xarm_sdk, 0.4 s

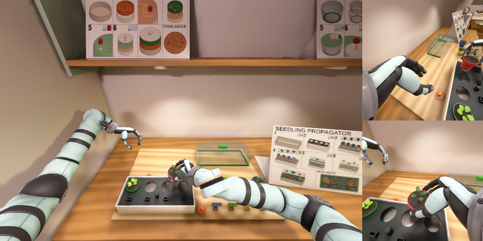R 450 28 153, 13 70 -71, 98 -18 0, 36, tips 13 6 105, 13 71 106, 5 38 52. L 566 226 200, -48 -45 -76, -76 64 11, 32, tips 12 -17 104, 18 -61 105, 4 -62 105. Base. Camera 123 1 596, 86 0 -51, 0 -100 0
right.set_servo_cartesian([449.6, 27.9, 153.2, 179.9, -45.1, 79.5])
right.set_gripper_position(375)
right.move_thumb(12.8, 6.2, 104.5)
right.move_index(13.2, 70.6, 105.6)
right.move_middle(5.2, 38.0, 52.4)
left.set_servo_cartesian([566.4, 225.9, 199.8, 172.1, -40.2, -124.8])
left.set_gripper_position(340)
left.move_thumb(12.4, -16.7, 103.9)
left.move_index(17.7, -61.4, 105.3)
left.move_middle(3.6, -61.6, 104.9)
base.move(0.0, 0.0, 0.0)

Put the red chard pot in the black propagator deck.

right.set_servo_cartesian([440.6, 116.1, 143.1, 179.3, -44.8, 70.1])
right.set_gripper_position(215)
right.move_thumb(13.7, 20.1, 103.7)
right.move_index(14.1, 57.1, 104.6)
right.move_middle(5.2, 38.1, 52.2)
left.set_servo_cartesian([566.2, 226.4, 199.9, 172.1, -40.2, -124.9])
left.set_gripper_position(341)
left.move_thumb(12.3, -16.5, 104.0)
left.move_index(17.7, -60.9, 105.2)
left.move_middle(3.6, -62.1, 105.0)
